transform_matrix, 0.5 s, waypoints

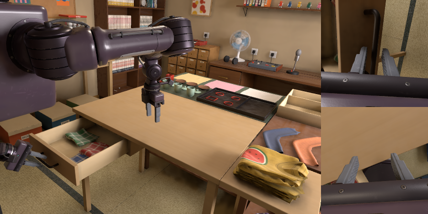R 534 -150 892, 8 -3 -100, -34 -94 0, 59. L 170 154 705, 77 -18 -61, -62 0 -79, 27. Base. Camera -202 -709 1332, 75 53 -39, 60 -80 6
right matrix: 0.937 -0.340 0.079 0.534 -0.339 -0.940 -0.030 -0.150 0.085 0.001 -0.996 0.892; gripper: 0.059
left matrix: -0.141 -0.618 0.773 0.170 -0.984 0.002 -0.178 0.154 0.109 -0.786 -0.609 0.705; gripper: 0.027
base: 0.000 0.000 0.000

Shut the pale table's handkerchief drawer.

right matrix: 0.937 -0.340 0.080 0.534 -0.339 -0.940 -0.030 -0.150 0.085 0.001 -0.996 0.892
left matrix: -0.141 -0.615 0.775 0.172 -0.984 0.003 -0.177 0.154 0.106 -0.788 -0.606 0.703; gripper: 0.000
